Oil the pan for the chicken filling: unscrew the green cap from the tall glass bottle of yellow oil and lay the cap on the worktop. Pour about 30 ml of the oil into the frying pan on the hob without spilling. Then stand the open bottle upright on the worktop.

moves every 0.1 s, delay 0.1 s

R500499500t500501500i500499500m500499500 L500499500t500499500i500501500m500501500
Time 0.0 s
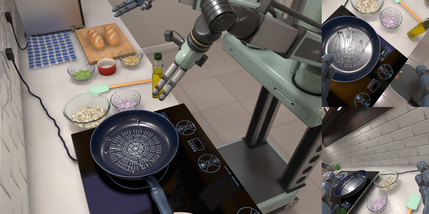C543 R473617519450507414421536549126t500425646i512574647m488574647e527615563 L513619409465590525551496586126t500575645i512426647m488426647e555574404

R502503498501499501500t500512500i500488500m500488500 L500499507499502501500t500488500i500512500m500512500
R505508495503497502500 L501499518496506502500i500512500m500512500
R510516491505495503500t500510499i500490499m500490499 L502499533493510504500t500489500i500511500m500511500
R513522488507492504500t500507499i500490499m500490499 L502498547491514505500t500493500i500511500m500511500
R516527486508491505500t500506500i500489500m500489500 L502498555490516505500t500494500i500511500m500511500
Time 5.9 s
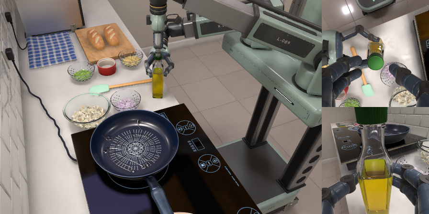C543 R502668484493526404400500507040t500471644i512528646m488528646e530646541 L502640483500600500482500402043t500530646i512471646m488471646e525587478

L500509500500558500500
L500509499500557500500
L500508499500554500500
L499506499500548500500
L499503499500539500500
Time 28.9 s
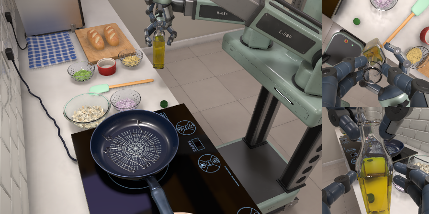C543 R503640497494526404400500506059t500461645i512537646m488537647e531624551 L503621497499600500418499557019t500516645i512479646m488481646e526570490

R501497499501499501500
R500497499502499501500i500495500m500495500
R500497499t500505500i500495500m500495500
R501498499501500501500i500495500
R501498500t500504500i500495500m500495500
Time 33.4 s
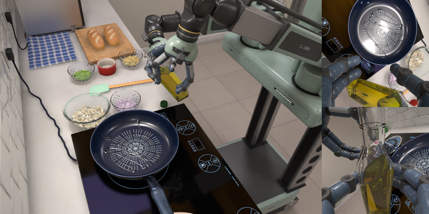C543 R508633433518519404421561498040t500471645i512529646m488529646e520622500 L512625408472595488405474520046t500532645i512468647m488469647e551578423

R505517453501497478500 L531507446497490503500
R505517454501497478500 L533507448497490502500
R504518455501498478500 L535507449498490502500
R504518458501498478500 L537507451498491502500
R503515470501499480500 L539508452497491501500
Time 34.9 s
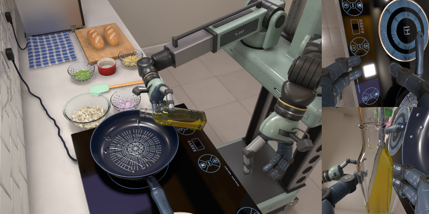C543 R511649402532506406475597498040t500472645i512529646m488529646e512642473 L565637344476591467407468481046t500532645i512468647m488469647e594590383

L516502487
L508501493499498499500
hold
L501499500
L500499501500500500500
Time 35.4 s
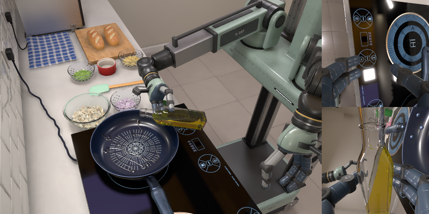C543 R511649402532506406475597498040t500472645i512529646m488529646e512642473 L572639337478591465408468477046t500532645i512468647m488469647e598592379

hold
hold
hold
R500498501 L500498502
R499498502
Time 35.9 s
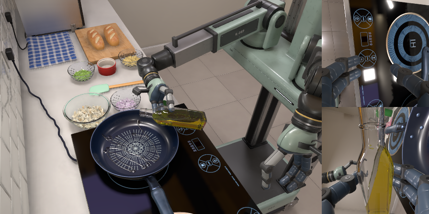C543 R511649402532506406475597498040t500472645i512529646m488529646e512642473 L572639337478591465408468477046t500532645i512468647m488469647e598592379

hold
L500499501
hold
hold
L500499501
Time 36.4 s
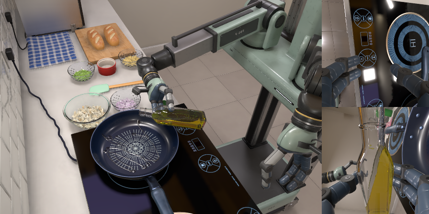C543 R511649403532506406475597498040t500472645i512529646m488529646e512641473 L572639338478591465408468477046t500532645i512468647m488469647e598592379

hold
hold
hold
hold
hold
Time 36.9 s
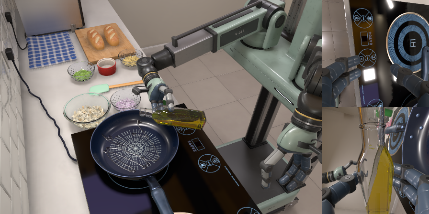C543 R511649403532506406475597498040t500472645i512529646m488529646e512641473 L572639338478591465408468477046t500532645i512468647m488469647e598592379

hold
hold
R500499501500500499500
R500499501500500495500
R500499501501500490500
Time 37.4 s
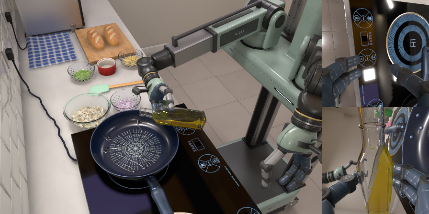C543 R511649403532506406475597498040t500472645i512529646m488529646e512642473 L572639338478591465408468477046t500532645i512468647m488469647e598592379

R500498501501500487500
R500498501501500486500
R500499500501500489500
hold
R501499500500500497500
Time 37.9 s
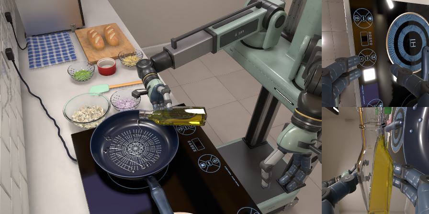C543 R511649403533502406492600499040t500472645i512529646m488529646e512644473 L572639338478591465408468477046t500532645i512468647m488469647e598592379

hold
hold
R500498501
hold
hold
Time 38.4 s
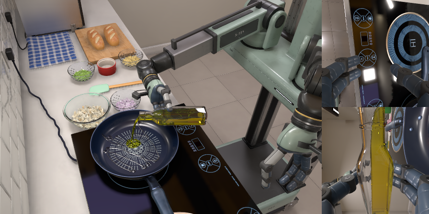C543 R511649403533501406494600499040t500472645i512529646m488529646e512644473 L572639338478591465408468477046t500532645i512468647m488469647e598592379

hold
hold
hold
hold
hold
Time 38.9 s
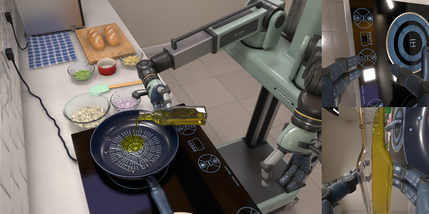C543 R511649403533501406494600499040t500472645i512529646m488529646e512644473 L572639338478591465408468477046t500532645i512468647m488469647e598592379

hold
hold
hold
R500499501500500499500
hold
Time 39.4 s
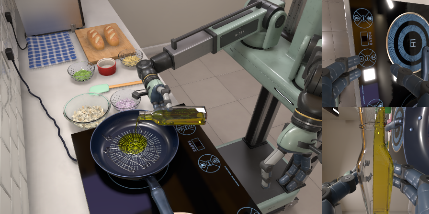C543 R511649403533501406494600499040t500472645i512529646m488529646e512644473 L572639338478591465408468477046t500532645i512468647m488469647e598592379

hold
R500498501500500499500
hold
hold
hold
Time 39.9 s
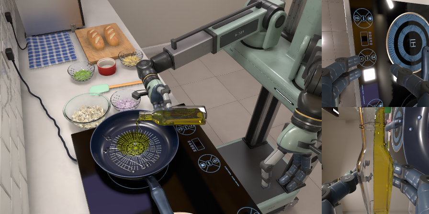C543 R511649403533501406495600499040t500472645i512529646m488529646e512644473 L572639338478591465408468477046t500532645i512468647m488469647e598592379

hold
R500498500500500501500
R500496500500500506500
R500493500499500512500
R500491501498500517500
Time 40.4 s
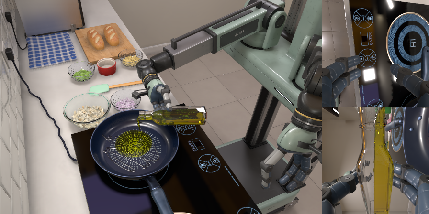C543 R511648403533503406490600499040t500472645i512529646m488529646e512642473 L572639338478591465408468477046t500532645i512468647m488469647e598592379

R500490503498500520500
R500489505498500521500
R499488510498501522500
R498485522498501522500
R497482535499502521500
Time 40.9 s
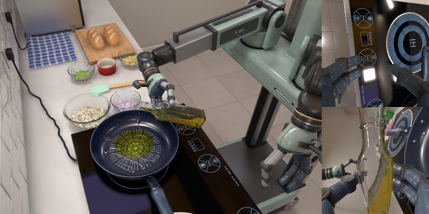C543 R511645404531509405462592496040t500472645i512529646m488529646e513637475 L572639338478591465408468477046t500532645i512468647m488469647e598592379

R497480544499502521500
R496479547499503521500
R496479548499502522500
R496480548499502521500
R496482549499502521500
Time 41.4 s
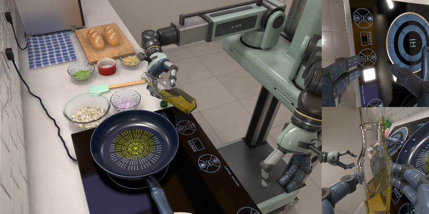C543 R509637423523517404433574497040t500472645i512529646m488529646e518626492 L572639338478591465408468477046t500532645i512468647m488469647e598592379

R496483551499503521500
R495485552499503522500
R495487554500503522500
R495490556500502521500
R495493558500503521500
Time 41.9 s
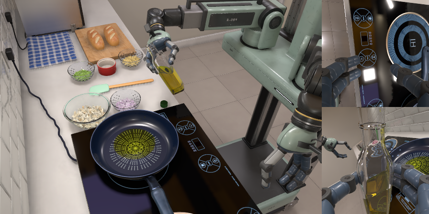C543 R506630449510522403410543500040t500472645i512529646m488529646e524618516 L572639338478591465408468477046t500532645i512468647m488469647e598592379

R495497560500503521500
R495502561501503521500
R495512559501503520500
R495523554501503519500
R496539540500502514500
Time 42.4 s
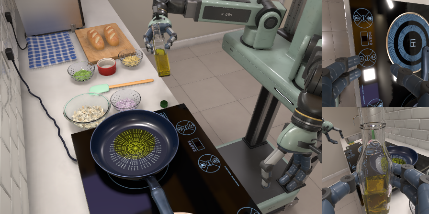C543 R503631476498524403401511505040t500471645i512529646m488529646e530620537 L572639338478591465408468477046t500532645i512468647m488469647e598592379

R497551526500501509500
R499559512
R500560505
R500553501
R500544500501500500500
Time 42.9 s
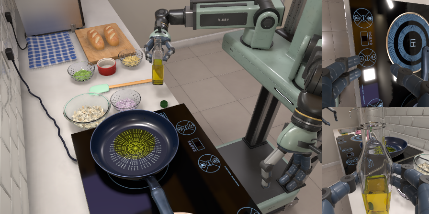C543 R502653485494523403400500506040t500471645i512529646m488529646e531636542 L572639338478591465408468477046t500532645i512468647m488469647e598592379

R500532500
R500523500
R500515500
R500509500
hold
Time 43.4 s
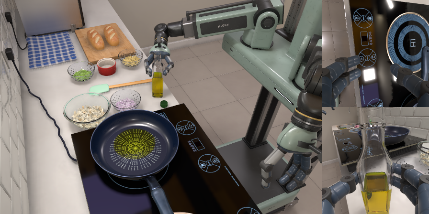C543 R502668485494524403400500506040t500471645i512529646m488529646e530647542 L572639338478591465408468477046t500532645i512468647m488469647e598592379

hold
R500502501
hold
hold
R500503501t500519494i500484496m500484496
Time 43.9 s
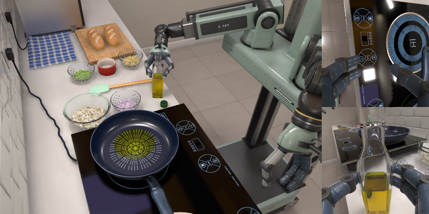C543 R502669484494524403400500506040t500471645i512529646m488529646e530648542 L572639338478591465408468477046t500532645i512468647m488469647e598592379

Rt500499500i500499500m500499500
Rt500498500i500502500m500502500
Rt500496500i500504500m500504500
R500501501500500500500t500490500i500510500m500510500
Rt500480500i500518500m500519500
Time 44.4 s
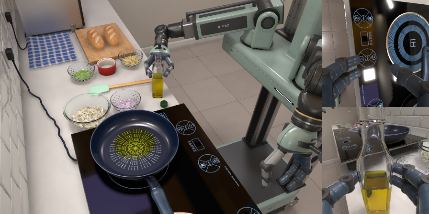C543 R502670485494524403400500506046t500468645i512531647m488531647e530648542 L572639338478591465408468477046t500532645i512468647m488469647e598592379

Rt500484501i500515500m500515500
Rt500491501m500509500
Rt500498500
Ri500501500
hold
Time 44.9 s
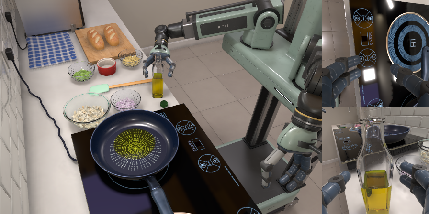C543 R502670485494524403400500506080t500451646i512548647m488548647e530648542 L572639338478591465408468477046t500532645i512468647m488469647e598592379

R500499501
R500497505
R500495511501500500500
R501488522502500500500
R502479534504500499500
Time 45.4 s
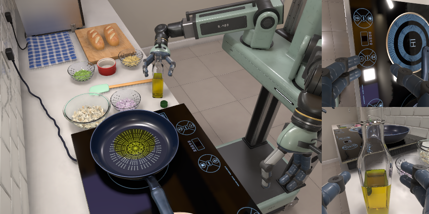C543 R502668487494525403400500506080t500451645i512548647m488548647e530646545 L572639338478591465408468477046t500532645i512468647m488469647e598592379

R503470541506500499500
R503462541509500499500
R503460536510500499500
R502463528509500499500
R502471520507500499500
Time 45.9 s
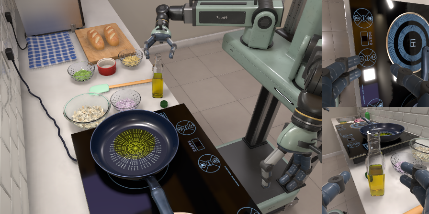C543 R503656503494534406400500507080t500451645i512548647m488548647e531632554 L572639338478591465408468477046t500532645i512468647m488469647e598592379

R501479514506500500500
R500487508
R500493504
hold
hold
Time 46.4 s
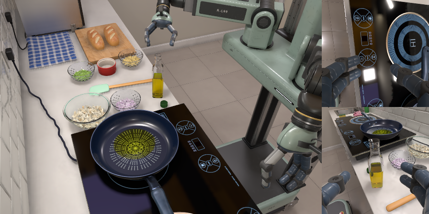C543 R504647510494542410400500507080t500451645i512548647m488548647e532622558 L572639338478591465408468477046t500532645i512468647m488469647e598592379

hold
hold
hold
R499500499
hold
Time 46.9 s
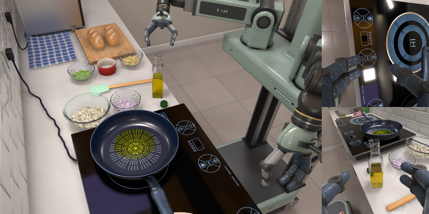C543 R504647510494542409400500507080t500451645i512548647m488548647e532622558 L572639338478591465408468477046t500532645i512468647m488469647e598592379

hold
hold
hold
hold
hold
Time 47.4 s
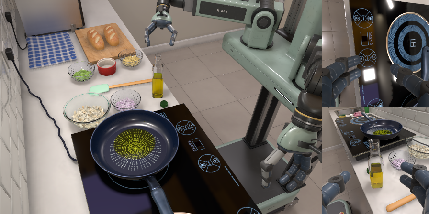C543 R504647509494542409400500507080t500451645i512548647m488548647e531622558 L572639338478591465408468477046t500532645i512468647m488469647e598592379

hold
hold
hold
hold
hold
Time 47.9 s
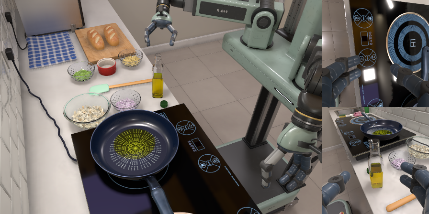C543 R504647509494542409400500507080t500451645i512548647m488548647e531622558 L572639338478591465408468477046t500532645i512468647m488469647e598592379

hold
hold
hold
hold
hold
